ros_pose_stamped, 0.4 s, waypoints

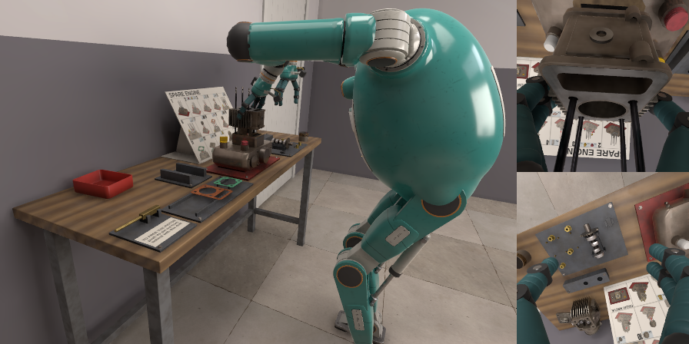R 462 -251 913, 0 0 -100, 31 95 0, 103, tips 0 -61 146, 12 59 147, -12 60 147. L 535 -12 881, 51 -2 -86, 1 100 -2, 90, tips 0 54 146, 12 -52 147, -12 -53 147. Base. Camera 7 1038 1063, 39 -86 -33, -91 -42 4
right_pose: {position: {x: 0.4622, y: -0.2512, z: 0.9131}, orientation: {x: 0.158, y: 0.987, z: -0.001, w: 0.000}}
right_gripper: {position: 0.1032}
right_thumb: {thumb_x: 0.0000, thumb_y: -0.0608, thumb_z: 0.1456}
right_index: {index_x: 0.0115, index_y: 0.0594, index_z: 0.1466}
right_middle: {middle_x: -0.0115, middle_y: 0.0595, middle_z: 0.1466}
left_pose: {position: {x: 0.5353, y: -0.0117, z: 0.8813}, orientation: {x: 0.001, y: 0.965, z: -0.011, w: 0.262}}
left_gripper: {position: 0.0896}
left_thumb: {thumb_x: 0.0000, thumb_y: 0.0542, thumb_z: 0.1455}
left_index: {index_x: 0.0115, index_y: -0.0525, index_z: 0.1466}
left_middle: {middle_x: -0.0115, middle_y: -0.0525, middle_z: 0.1467}
base: {forward: 0.0000, left: 0.0000, turn_left: 0.000}

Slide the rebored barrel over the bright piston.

right_pose: {position: {x: 0.4613, y: -0.2509, z: 0.9128}, orientation: {x: 0.158, y: 0.987, z: -0.001, w: 0.000}}
right_gripper: {position: 0.1033}
right_index: {index_x: 0.0115, index_y: 0.0597, index_z: 0.1465}
right_middle: {middle_x: -0.0115, middle_y: 0.0598, middle_z: 0.1465}
left_pose: {position: {x: 0.5338, y: -0.0109, z: 0.8643}, orientation: {x: 0.001, y: 0.965, z: -0.011, w: 0.262}}
left_gripper: {position: 0.0746}
left_thumb: {thumb_x: 0.0000, thumb_y: 0.0190, thumb_z: 0.1408}
left_index: {index_x: 0.0115, index_y: -0.0216, index_z: 0.1436}
left_middle: {middle_x: -0.0115, middle_y: -0.0236, middle_z: 0.1439}
base: {forward: -0.0003, left: -0.0001, turn_left: 0.000}
